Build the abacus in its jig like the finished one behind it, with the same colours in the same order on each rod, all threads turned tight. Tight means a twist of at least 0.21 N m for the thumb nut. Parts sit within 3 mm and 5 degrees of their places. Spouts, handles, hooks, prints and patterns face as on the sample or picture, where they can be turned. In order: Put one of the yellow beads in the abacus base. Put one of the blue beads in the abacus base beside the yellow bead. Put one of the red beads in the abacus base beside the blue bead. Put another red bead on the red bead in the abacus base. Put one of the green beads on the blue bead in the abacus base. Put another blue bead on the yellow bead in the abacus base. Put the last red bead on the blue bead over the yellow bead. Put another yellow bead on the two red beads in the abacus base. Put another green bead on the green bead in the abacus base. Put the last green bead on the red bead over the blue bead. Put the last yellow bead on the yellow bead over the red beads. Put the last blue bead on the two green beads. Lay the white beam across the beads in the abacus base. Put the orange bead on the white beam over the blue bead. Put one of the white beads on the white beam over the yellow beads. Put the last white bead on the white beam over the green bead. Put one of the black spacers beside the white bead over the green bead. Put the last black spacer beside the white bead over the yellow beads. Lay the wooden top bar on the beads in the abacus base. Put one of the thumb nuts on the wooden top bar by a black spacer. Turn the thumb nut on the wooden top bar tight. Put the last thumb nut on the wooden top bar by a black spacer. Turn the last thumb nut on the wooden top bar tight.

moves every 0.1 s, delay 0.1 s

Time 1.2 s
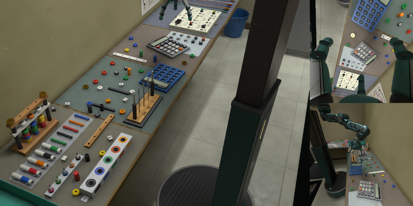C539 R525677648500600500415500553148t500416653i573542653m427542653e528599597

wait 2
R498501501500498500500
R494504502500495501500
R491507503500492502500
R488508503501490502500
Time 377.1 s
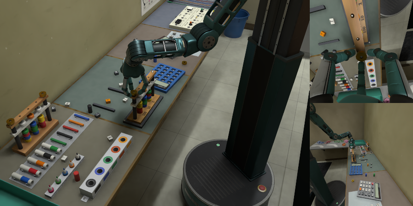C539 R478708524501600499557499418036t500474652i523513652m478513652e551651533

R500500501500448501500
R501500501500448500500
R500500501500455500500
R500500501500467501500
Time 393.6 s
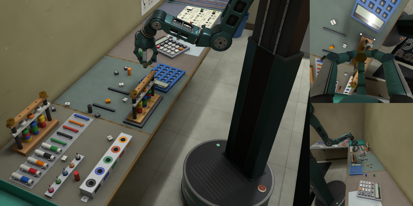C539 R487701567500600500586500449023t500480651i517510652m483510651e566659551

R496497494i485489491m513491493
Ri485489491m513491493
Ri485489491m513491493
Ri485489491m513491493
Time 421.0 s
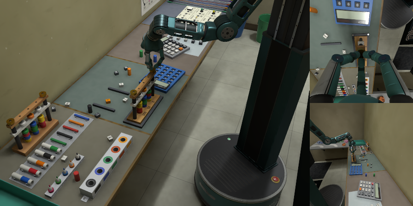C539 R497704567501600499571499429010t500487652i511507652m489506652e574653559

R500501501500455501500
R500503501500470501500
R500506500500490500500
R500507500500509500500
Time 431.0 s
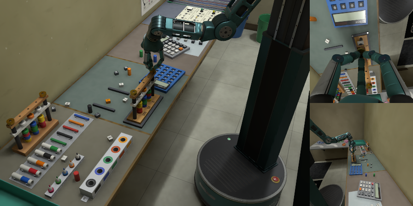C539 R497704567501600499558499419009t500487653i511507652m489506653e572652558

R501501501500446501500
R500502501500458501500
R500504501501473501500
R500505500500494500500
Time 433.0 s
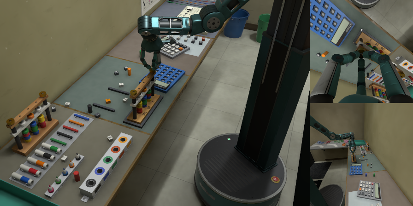C539 R497704567500600499483499402010t500487653i511506653m488507652e560643556

R501500500500444500500
R500500500500444500500
R500500501501444501500
R501500501500444501500
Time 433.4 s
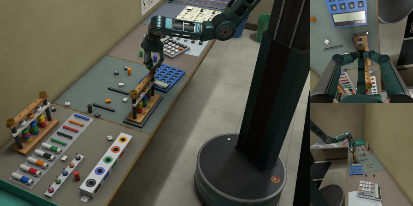C539 R497704567501600499559499419009t500488653i511506653m489507652e572652558

R501501500500446500500
R500502501500458501500
R500504501500473501500
R500506501500494500500
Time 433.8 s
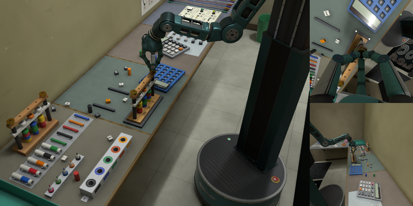C539 R497705567500600500594499466009t500488653i511506653m489507652e579655561

R500506500500513500500
R501506500500533500500t500499500
R501506499500548499500
R500506499500556499500
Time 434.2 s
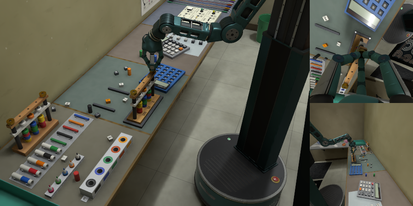C539 R497705568500600499575500434008t500488652i511506652m489506652e576654559

R500506499500558499500i501500500
R500505499500558499500t500498500
R500505499500558499500
R500505499500558499500t500498501
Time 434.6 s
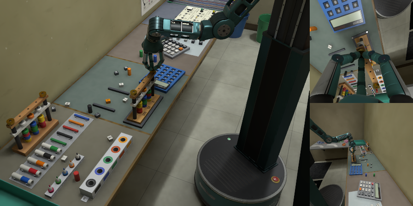C539 R497706567499600499505499400008t500487651i510506652m490506652e564647557

R500504500501556499500m500500501
R501502500501544499500t500503499i496498498m504498498
R501500500500529499500t500506497i492495495m509495495
R501499500500515499500t500507496i490494494m510494494
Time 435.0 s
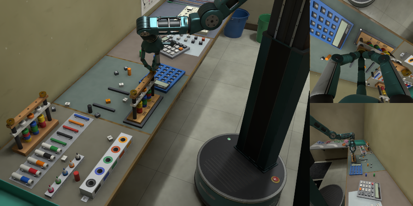C539 R497706567499600499447499415002t500489651i508504650m493504650e553638557

Rt500498502i503502502m496502502
hold
hold
hold
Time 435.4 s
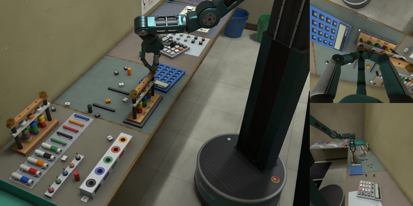C539 R497705567499600499443499418007t500488653i510506652m490506652e552637557

hold
R500498500500493500500
R500497500500482500500
R501498500500466500500
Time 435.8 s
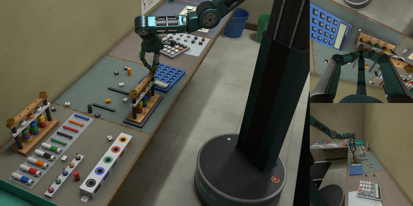C539 R497705567500600499453499412009t500487653i511506652m489506652e554639557

R501499499500453500500
R501500499500445500500
R500500500501443500500
R501500501501444500500
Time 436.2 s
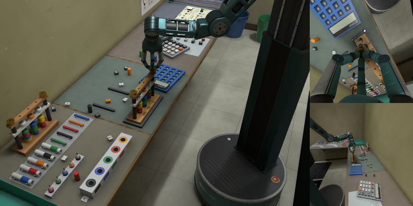C539 R497704567501600499523499403009t500487653i511506652m489506652e566648557

R501500501500444500500
R501500501500444500500
R500500500500446501500
R500502501500458501500
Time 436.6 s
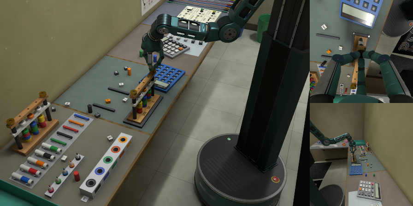C539 R497704567501600500585499447009t500487653i511506652m489506652e577655560

R500504501500473501500
R500506500500494500500
R500507500500513500500
R501506500500533499500
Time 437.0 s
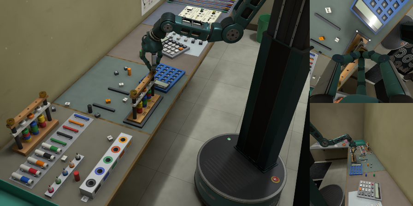C539 R497706567500600500592500460008t500488652i511506652m489506652e579655561

R502505500500548499500
R501505500500556499500
R501505500500558499500t500498501
R501505500500558499500
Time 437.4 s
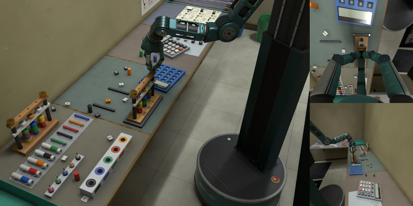C539 R497706567499600499544499410008t500488652i511506652m489506652e570651558

R501505499500558499500i501500501
R501505499500558498500
R501505499500556498500t500498501
R501502500500544499500
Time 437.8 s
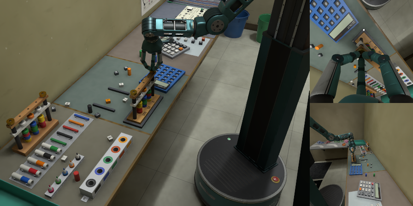C539 R497706567499600499467499406008t500486653i510506652m490506652e556641557

R502499500501528499500i503502502
R502497500501507499500
R501496500500488499500t500501499m499501501
R501497500500468500500i501500500
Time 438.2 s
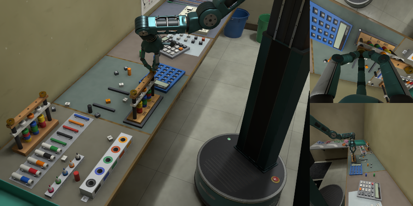C539 R497705567500600499453499412011t500486653i512507653m489506652e554639557

R500498500500453500500i499500499
R501499500501445500500
R501500500501444500500
R501500500500444500500
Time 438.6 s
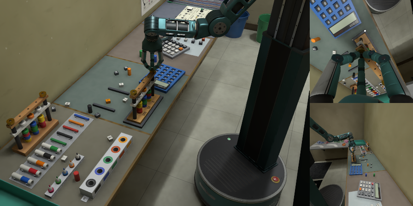C539 R497704567500600499523499403010t500487652i511507652m488507653e566648557

R501500501500444500500
R500500501500444500500
R500501500500446501500
R500502501500458501500
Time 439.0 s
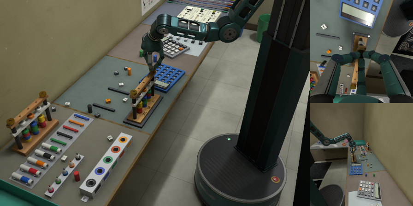C539 R497704567501600500585499447010t500487652i511506652m488507653e577655560

R500504501500473501500
R500506500500494500500
R501507500500513500500
R501506500500533499500
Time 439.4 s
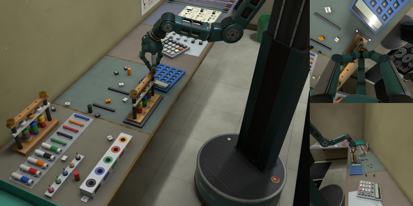C539 R497706567500600500592500460009t500487652i511506652m489506652e579655561

R501505500500548499500
R500505500500556499500t500500501
R500505500501558499500
R500505500501558499500
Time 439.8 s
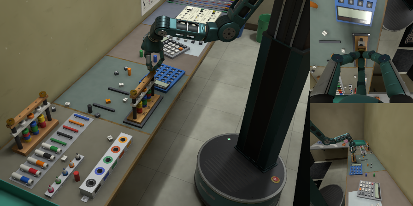C539 R497706567500600499544499410009t500488652i511506652m489506652e570651558

R501505500500558499500i500500501
R501505500500558499500t500499501
R501505500500556499500
R501503500500544498500
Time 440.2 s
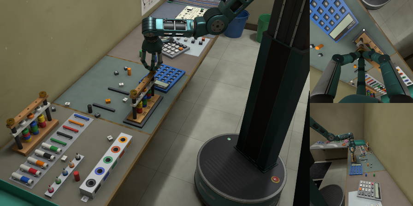C539 R497706567499600499467499406008t500488652i511506652m489506652e557641557

R501500500500528498500t500498501
R501498499501507499500
R501496500501488500500
R501497500500468500500
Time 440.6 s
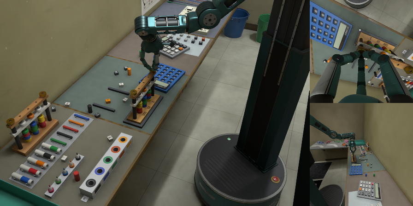C539 R497705567500600499453499412010t500486653i511506653m489507653e554639557

R501498500500453500500t500501500
R502500500500445500500t500501499
R501500500500444500500
R500500500500444500500
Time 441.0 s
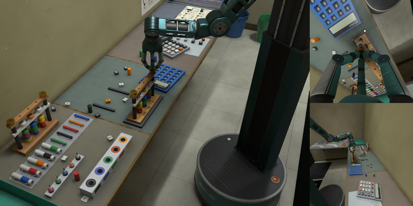C539 R497705567501600499523498403009t500487652i511506653m489507653e566648557

R500500501501444501500
R501500501500444501500
R501500501500446500500
R500502501500458500500
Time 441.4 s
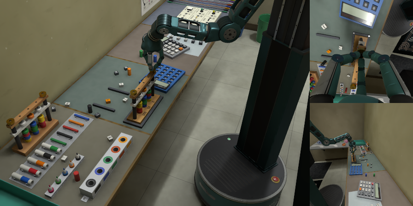C539 R497704567501600499585499447009t500487652i511506653m489507653e577655560

R500504501500473501500
R500506500500494501500
R500507500500513500500
R501506499500533499500
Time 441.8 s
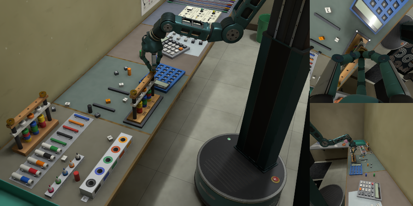C539 R497706568500600500592500460009t500487652i511506653m489507653e579655561

R501506499500548499500m501500500
R500506499500556499500i501501500
R499506500500558499500
R499505500501558499500
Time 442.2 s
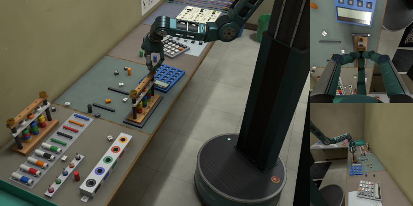C539 R497706567500600498544499410008t500488652i511506652m490506652e570651558

R500505500501558499500t500499501
R500505500501558499500
R500504500500556499500m498501501
R501502500500544499500i501501501
